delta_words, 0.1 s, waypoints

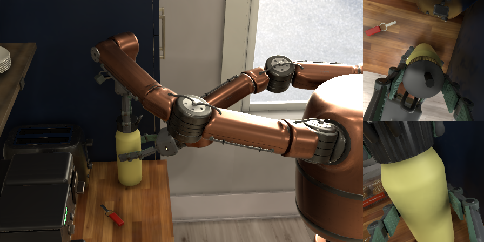R -171 993 1441, -93 34 13, 14 0 99, 80. L -167 878 1440, 0 100 -1, -4 1 100, 68. Camera 1122, 1 52 85, 100 -1 0

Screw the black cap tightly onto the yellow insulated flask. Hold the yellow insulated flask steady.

R left 1 down 1 away 1 ccw 3 close 15 L left 1 down 3 tipaway 1 cw 3 open 27
